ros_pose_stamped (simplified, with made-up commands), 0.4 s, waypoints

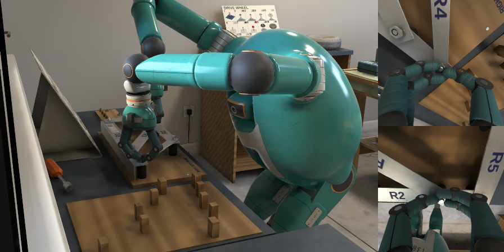R 389 -126 56, 1 0 -100, 7 -100 0, 1, tips 0 -11 130, 12 0 126, -12 13 132. L 519 171 56, 0 0 -100, -64 77 0, 1, tips 0 12 130, 12 -12 132, -12 0 127. Base. Camera 830 1262 504, -36 -88 -30, -93 37 1
right_pose: {position: {x: 0.3890, y: -0.1256, z: 0.0558}, orientation: {x: 0.999, y: 0.037, z: 0.004, w: 0.001}}
right_gripper: {position: 0.0007}
right_thumb: {thumb_x: 0.0000, thumb_y: -0.0113, thumb_z: 0.1296}
right_index: {index_x: 0.0115, index_y: 0.0004, index_z: 0.1264}
right_middle: {middle_x: -0.0115, middle_y: 0.0127, middle_z: 0.1319}
left_pose: {position: {x: 0.5193, y: 0.1705, z: 0.0559}, orientation: {x: 0.342, y: -0.940, z: 0.001, w: 0.002}}
left_gripper: {position: 0.0007}
left_thumb: {thumb_x: 0.0000, thumb_y: 0.0120, thumb_z: 0.1303}
left_index: {index_x: 0.0115, index_y: -0.0118, index_z: 0.1318}
left_middle: {middle_x: -0.0115, middle_y: 0.0002, middle_z: 0.1268}
base: {forward: 0.0000, left: 0.0000, turn_left: 0.000}

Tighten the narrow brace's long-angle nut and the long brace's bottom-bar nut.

right_pose: {position: {x: 0.3883, y: -0.1257, z: 0.0550}, orientation: {x: 0.999, y: 0.039, z: 0.004, w: 0.001}}
right_gripper: {position: 0.0129}
right_thumb: {thumb_x: 0.0000, thumb_y: -0.0182, thumb_z: 0.1296}
right_index: {index_x: 0.0115, index_y: 0.0099, index_z: 0.1278}
right_middle: {middle_x: -0.0115, middle_y: 0.0196, middle_z: 0.1316}
left_pose: {position: {x: 0.5195, y: 0.1703, z: 0.0550}, orientation: {x: 0.344, y: -0.939, z: 0.001, w: 0.002}}
left_gripper: {position: 0.0130}
left_thumb: {thumb_x: 0.0000, thumb_y: 0.0189, thumb_z: 0.1298}
left_index: {index_x: 0.0115, index_y: -0.0185, index_z: 0.1312}
left_middle: {middle_x: -0.0115, middle_y: -0.0094, middle_z: 0.1277}
base: {forward: 0.0000, left: 0.0001, turn_left: 0.000}
